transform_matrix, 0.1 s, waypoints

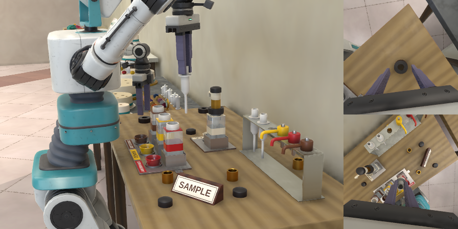R 339 -148 1136, 1 -1 -100, -71 -70 -1, 21. L 300 420 874, 0 0 -100, 51 86 0, 76. Base. Camera -25 -1520 1364, 22 94 -25, 97 -23 -3
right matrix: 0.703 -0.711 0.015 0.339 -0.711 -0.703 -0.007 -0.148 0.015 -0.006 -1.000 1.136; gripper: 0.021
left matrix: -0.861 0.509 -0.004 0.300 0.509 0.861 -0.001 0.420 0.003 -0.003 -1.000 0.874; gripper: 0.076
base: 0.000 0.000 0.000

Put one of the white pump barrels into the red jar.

right matrix: 0.702 -0.713 -0.001 0.300 -0.713 -0.702 -0.004 -0.131 0.002 0.003 -1.000 1.120; gripper: 0.000
left matrix: -0.861 0.509 -0.004 0.300 0.509 0.861 -0.001 0.420 0.003 -0.002 -1.000 0.874
